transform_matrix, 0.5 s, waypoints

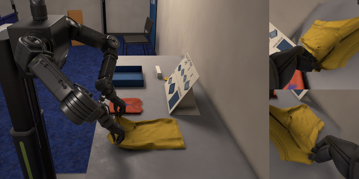R 372 -158 70, -10 -1 -99, 99 8 -10, 1, tips 14 31 105, 18 44 106, 1 44 106, -10 38 102, -23 40 92. L 373 59 70, -11 1 -99, -99 8 11, 0, tips 14 -36 105, 18 -47 107, 3 -45 105, -10 -38 102, -23 -40 92. Base. Camera 434 -1044 808, 2 89 -46, 100 -2 1
right matrix: -0.084 0.991 -0.100 0.372 0.996 0.083 -0.015 -0.158 -0.006 -0.101 -0.995 0.070; gripper: 0.001; thumb: 0.014 0.031 0.105; index: 0.018 0.044 0.106; middle: 0.001 0.044 0.106; ring: -0.010 0.038 0.102; little: -0.023 0.040 0.092
left matrix: -0.077 -0.991 -0.106 0.373 -0.997 0.076 0.012 0.059 -0.004 0.107 -0.994 0.070; gripper: 0.000; thumb: 0.014 -0.036 0.105; index: 0.018 -0.047 0.107; middle: 0.003 -0.045 0.105; ring: -0.010 -0.038 0.102; little: -0.023 -0.040 0.092
base: 0.000 0.000 0.000

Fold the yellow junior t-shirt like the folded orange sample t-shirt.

right matrix: -0.093 0.987 -0.130 0.348 0.996 0.091 -0.018 -0.159 -0.006 -0.131 -0.991 0.055; gripper: 0.000; thumb: 0.019 0.073 0.080; index: 0.015 0.020 0.094; middle: 0.005 0.032 0.099; ring: -0.010 0.039 0.102; little: -0.023 0.041 0.092
left matrix: -0.086 -0.989 -0.120 0.348 -0.996 0.084 0.015 0.059 -0.005 0.121 -0.993 0.055; thumb: 0.018 -0.074 0.079; index: 0.015 -0.022 0.094; middle: 0.004 -0.035 0.100
